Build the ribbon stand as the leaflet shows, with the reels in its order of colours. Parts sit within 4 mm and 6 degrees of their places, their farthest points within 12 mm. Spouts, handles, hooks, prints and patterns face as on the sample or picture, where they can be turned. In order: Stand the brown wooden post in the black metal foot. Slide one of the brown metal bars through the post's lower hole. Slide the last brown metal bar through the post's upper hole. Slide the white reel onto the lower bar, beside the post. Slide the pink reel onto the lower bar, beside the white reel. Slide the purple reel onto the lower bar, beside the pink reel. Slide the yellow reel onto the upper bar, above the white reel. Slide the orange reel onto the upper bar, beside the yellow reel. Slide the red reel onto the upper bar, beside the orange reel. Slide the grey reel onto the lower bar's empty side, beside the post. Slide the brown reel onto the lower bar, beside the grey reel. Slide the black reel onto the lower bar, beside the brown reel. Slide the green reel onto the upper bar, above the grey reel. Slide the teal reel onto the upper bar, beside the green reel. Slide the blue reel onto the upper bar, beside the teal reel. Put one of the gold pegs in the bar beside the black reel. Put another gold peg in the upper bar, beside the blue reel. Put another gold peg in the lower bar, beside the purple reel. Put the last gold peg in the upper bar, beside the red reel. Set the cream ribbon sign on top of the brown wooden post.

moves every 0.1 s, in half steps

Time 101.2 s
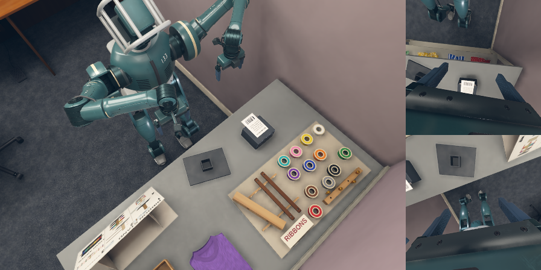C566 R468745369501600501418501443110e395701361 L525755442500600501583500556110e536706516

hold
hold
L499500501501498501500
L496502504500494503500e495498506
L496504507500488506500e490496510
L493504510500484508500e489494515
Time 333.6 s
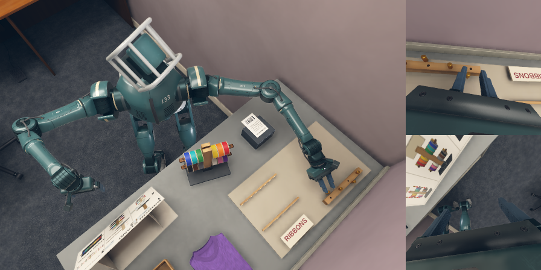C566 R378784311501600500402501480110e325740362 L636800318544558431416500446030e571758418

L524512493495494503500
L509504496497498502500
hold
hold
L499500498
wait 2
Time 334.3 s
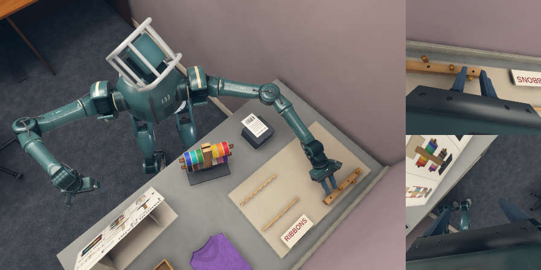C566 R378784311501600500402501480110e325740362 L638801317545557431417498445030e570759415

hold
L500510500503500501500
L500520500
L502528499503500501500
L500530500
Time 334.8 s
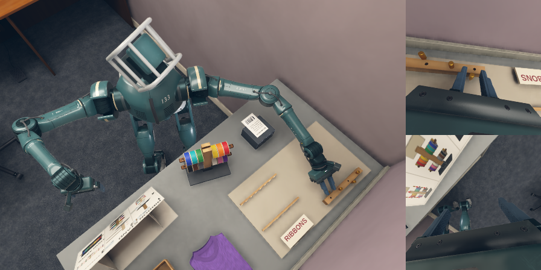C566 R378784311501600500402501480110e325740362 L639805317544558432417499445030e570760414

L500526500
L501522502
L500514500
L500510500
hold
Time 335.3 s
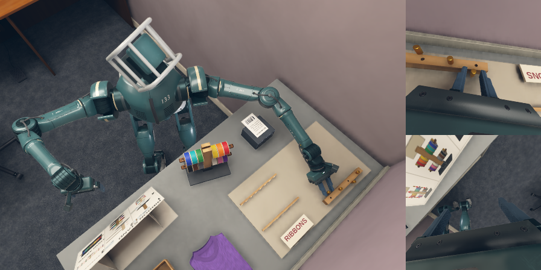C566 R378784311501600500402501480110e325740362 L639810317545558432417499445030e570762413

hold
hold
L499500498500500500479
hold
L500500500
hold
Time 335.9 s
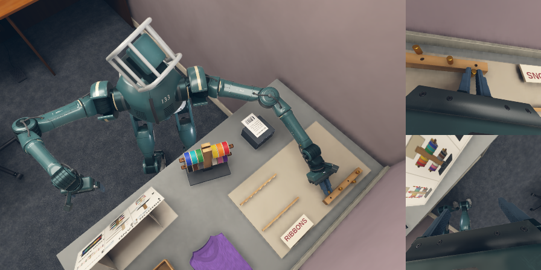C566 R378784311501600500402501480110e325740362 L639810317545558432417499445012e570762413

hold
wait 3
L500494500
L500486500
L500474500
L500464500
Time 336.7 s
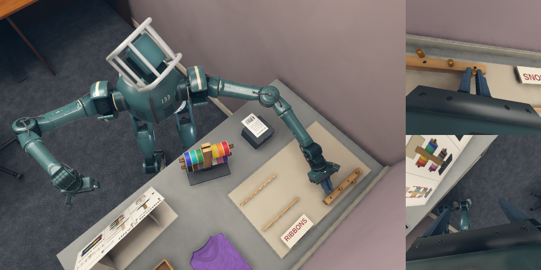C566 R378784311501600500402501480110e325740362 L639806317544558432417499445012e570761413

L498460501
L493458500501500502500
L476462492502498506500
L456468484502498513500
L432474478503498522500
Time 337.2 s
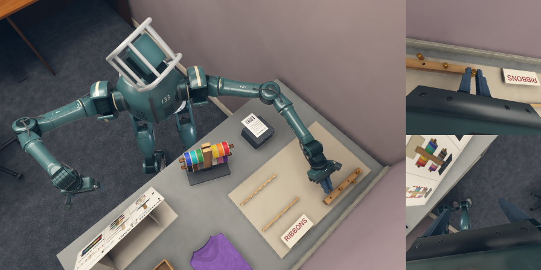C566 R378784311501600500402501480110e325740362 L631796315541562433418494444012e570757415

L412480473505496528500
L399484469506494530500
L395486469504496531500e495476486
L393486471505496533500
L392484472507494532500
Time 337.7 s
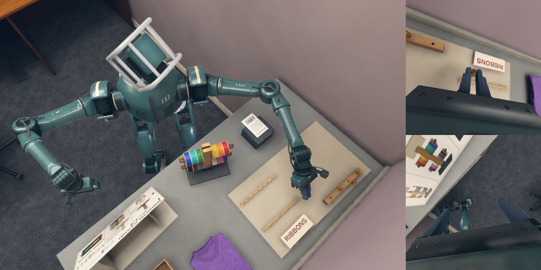C566 R378784311501600500402501480110e325740362 L603791307523575438425474439012e569751413

L393484473509492528500
L392486476510492525500
L393486481513490523500
L395486484516486520500e479466461
L392486486518486517500e473460456
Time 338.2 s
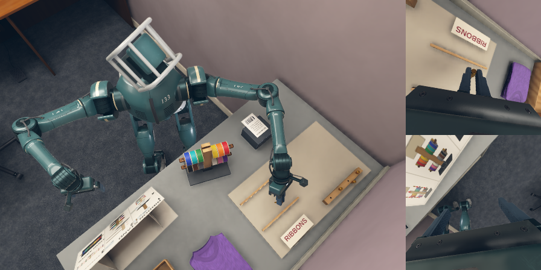C566 R378783311501600500402501480110e325740362 L574787302512586450438467428012e565744405

L394486489520486515500
L393486492521484513500
L396486496521482510500
L395488498522482507500
L397488502521480503500
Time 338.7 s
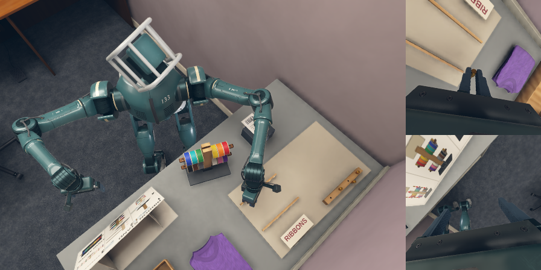C566 R378784311501600500402501480110e325740362 L545784301510595470454478414012e555735392

L399488508521478498500e445462450
L401490511518476495500e439462452
L404490514518476490500
L404492519520474487500
L406492522518474483500
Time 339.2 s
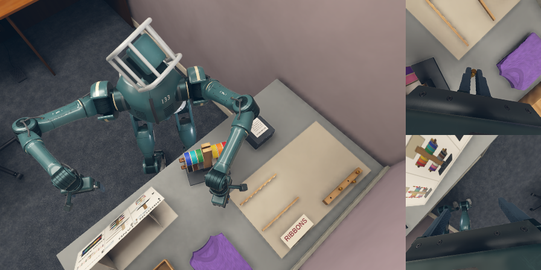C566 R378784311501600500402501480110e325740362 L518781305524597492474498403012e538726379

L411496526517474482500
L418500531513476479500
L421506536512476478500
L427512542508478476500
L433516547504480473500
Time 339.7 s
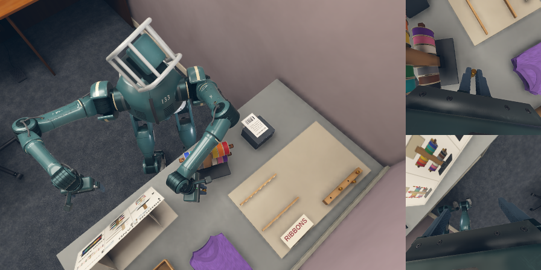C566 R378784311501600500402501480110e325740362 L497782315544589509497511401012e518722369

L439520553500480471500
L443524558499480469500e432488488
L445522559499482469500
L445518559498482468500
L444508560498482468500
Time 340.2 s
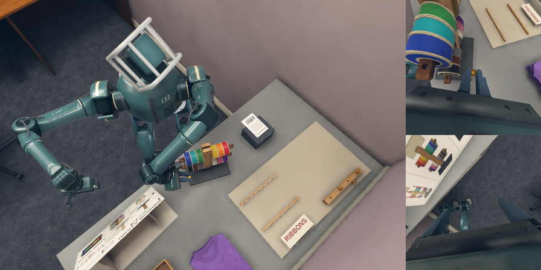C566 R378784311501600500402501480110e325740362 L481788331567572518518507402012e499720366

L447494560498482468500
L456486553498484472500e429492512
L469486547497486478500e436484519
L491492533498490487500e467486515
L512500518
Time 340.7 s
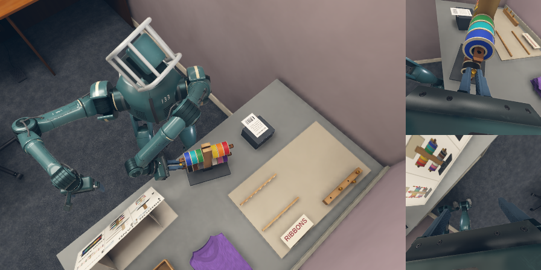C566 R378784311501600500402501480110e325740362 L474785343578558525531500405012e483718369

L518504509
L512504504
L506502501502500499500
hold
hold
hold
